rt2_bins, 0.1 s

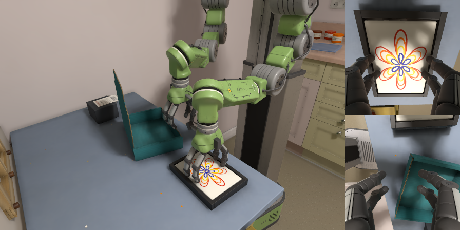R 434 74 98, 1 -7 -100, 99 12 0, 64, tips 18 -40 147, 18 40 147, -18 40 147, -18 -40 147. L 456 284 38, -2 1 -100, -99 -13 2, 102, tips 18 55 147, 18 -64 147, -18 -56 146, -18 51 148. Base. Camera 769 710 544, -37 -78 -51, -89 46 -6

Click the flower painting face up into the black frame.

0 128 130 128 128 128 128 126 128 128 128 128 128 128 128 128 128 128 128 128 128 129 137 128 128 128 42 128 125 128 128 129 128 128 131 127 128 123 128 128 128 128
